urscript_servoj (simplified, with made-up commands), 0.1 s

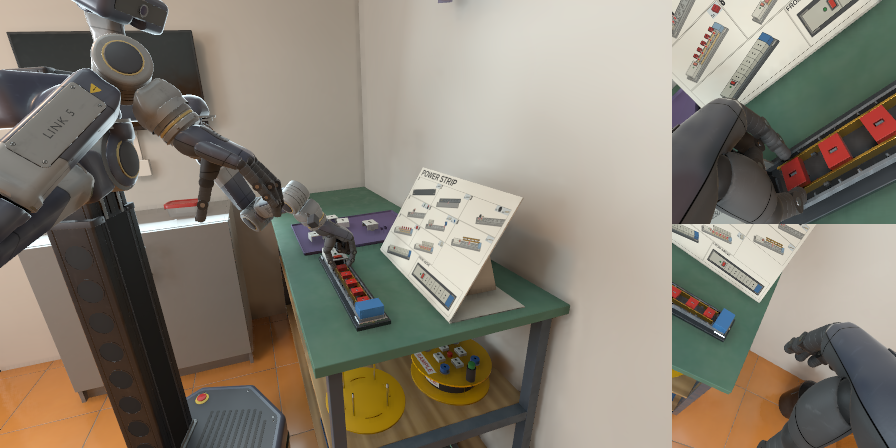R joints 85 81 -42 134 94 -100 35, 322 -261 312, 0 0 -100, 98 17 0, 96, tips 15 -12 123, 21 106 124, 4 106 125, -13 107 122, -28 104 102. L joints 28 31 -73 101 -4 -93 63, 477 83 42, 1 1 -100, -96 -27 -1, 18, tips 15 -24 124, 16 -69 125, 7 -45 62, -10 -42 56, -22 -42 50. Torso joints 559. Base. Camera 484 -765 454, -2 95 -33, 100 0 -6
right: servoj([1.4816, 1.4155, -0.7394, 2.3431, 1.6478, -1.7529, 0.6124])
right: rq_move(0)
right: set_thumb([0.015, -0.012, 0.123])
right: set_index([0.021, 0.106, 0.124])
right: set_middle([0.004, 0.106, 0.125])
right: set_ring([-0.013, 0.107, 0.122])
right: set_little([-0.028, 0.104, 0.102])
left: servoj([0.4861, 0.5389, -1.2805, 1.7652, -0.0663, -1.6169, 1.0939])
left: rq_move(206)
left: set_thumb([0.015, -0.024, 0.124])
left: set_index([0.016, -0.069, 0.125])
left: set_middle([0.007, -0.045, 0.062])
left: set_ring([-0.010, -0.042, 0.056])
left: set_little([-0.022, -0.042, 0.050])
set_torso([0.559])
set_base([0.000, 0.000, 0.0000])

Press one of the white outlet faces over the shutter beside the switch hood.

left: servoj([0.4880, 0.5404, -1.2785, 1.7723, -0.0641, -1.6232, 1.0902])
left: rq_move(203)
left: set_thumb([0.015, -0.023, 0.124])
left: set_index([0.015, -0.071, 0.125])
left: set_middle([0.007, -0.045, 0.069])
left: set_ring([-0.010, -0.040, 0.062])
left: set_little([-0.022, -0.040, 0.055])
set_base([0.000, 0.000, 0.0002])
